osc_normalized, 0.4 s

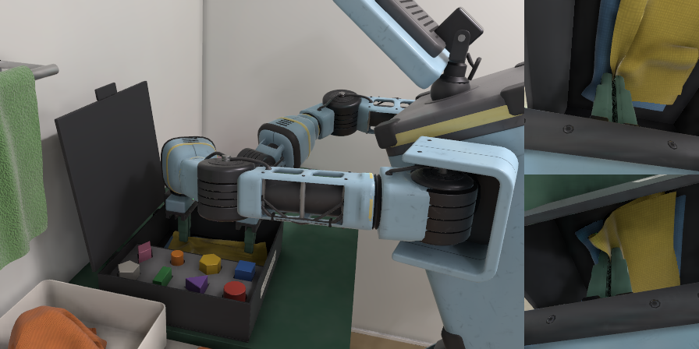R 468 116 31, 1 1 -100, -31 95 0, 2. L 627 165 29, 0 0 -100, -31 95 0, 2. Base. Camera -6 925 629, 45 -80 -40, -86 -51 6

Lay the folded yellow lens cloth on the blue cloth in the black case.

[0.015, -0.029, 0.006, 0.000, 0.000, 0.000, 0.92, 0.015, -0.030, -0.001, 0.000, 0.000, 0.000, 0.91, 0.000, 0.000, 0.000]
